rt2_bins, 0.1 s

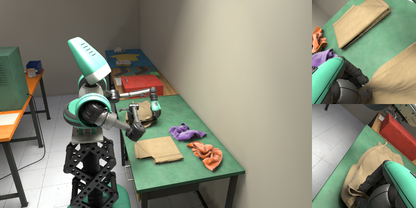R 291 266 870, -1 12 -99, 0 99 12, 0, tips 15 30 123, 21 45 124, 3 46 125, -13 47 122, -28 49 110. L 488 269 871, -1 8 -100, 0 100 8, 0, tips 17 -38 124, 22 -54 126, 2 -52 126, -13 -47 121, -28 -49 109. Base. Camera 71 -1448 1841, 22 87 -43, 97 -24 1

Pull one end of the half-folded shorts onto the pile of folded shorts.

0 128 126 130 128 128 128 255 128 128 128 128 128 128 128 128 128 128 128 128 128 128 128 128 126 131 128 128 128 255 128 128 128 128 128 128 128 128 128 128 128 128 128 128 128 128 128 128
